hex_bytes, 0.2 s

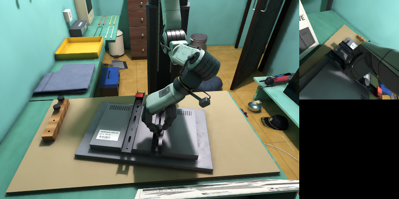R 29 492 460, 0 100 0, -100 0 -2, 16, tips 17 38 148, 31 71 149, 8 75 150, -13 50 71. Base. Camera 595, -1 62 78, 100 1 0

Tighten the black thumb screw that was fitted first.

8017FB7FE7FB80B7BCFC37C46F388181587783780D8A885C8007F0811800800800
